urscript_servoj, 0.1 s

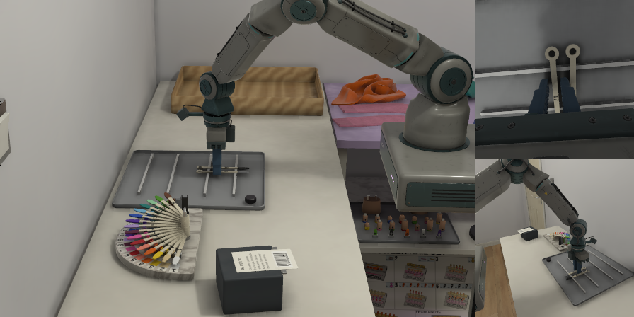R joints -17 55 -35 99 46 41 136, 585 -73 25, 0 -1 -100, 3 -100 1, 17. Torso joints 533. Base. Camera 434 1792 806, 5 -93 -37, -100 -5 0
servoj([-0.3048, 0.9677, -0.6187, 1.7284, 0.8047, 0.7130, 2.3716])
rq_move(216)
set_torso([0.533])
set_base([0.000, 0.000, 0.0000])

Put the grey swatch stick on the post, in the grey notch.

servoj([-0.3047, 0.9686, -0.6186, 1.7272, 0.8045, 0.7134, 2.3723])
rq_move(255)
set_base([0.000, 0.000, -0.0004])
